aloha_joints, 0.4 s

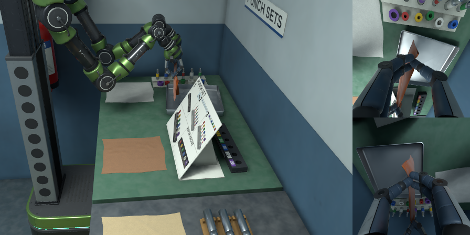R joints -27 24 104 -22 -87 -156, 603 -10 1026, 10 -1 -99, -99 7 -10, 0, tips 0 -5 143, 12 5 145, -12 5 145. L joints -7 20 110 -9 -86 -170, 622 172 1025, 10 1 -100, 99 9 10, 0, tips 0 6 145, 12 -3 146, -12 -4 147. Torso joints 644. Base. Camera 408 -1689 1798, 11 85 -52, 99 -10 4
[-0.129, 0.358, 1.923, -0.158, -1.495, -2.975, 0.00, 0.000, 0.006, 0.145, 0.012, -0.003, 0.146, -0.012, -0.004, 0.147, -0.471, 0.420, 1.823, -0.380, -1.519, -2.729, 0.00, 0.000, -0.005, 0.143, 0.012, 0.005, 0.145, -0.012, 0.005, 0.145, 0.644, 0.000, 0.000, 0.000]

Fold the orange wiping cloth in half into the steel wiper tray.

[-0.115, 0.489, 1.689, -0.152, -1.347, -2.981, 0.00, 0.000, -0.017, 0.131, 0.012, 0.015, 0.137, -0.012, 0.015, 0.137, -0.418, 0.544, 1.597, -0.366, -1.372, -2.727, 0.00, 0.000, 0.012, 0.133, 0.012, -0.010, 0.138, -0.012, -0.008, 0.138, 0.644, 0.000, 0.000, 0.000]
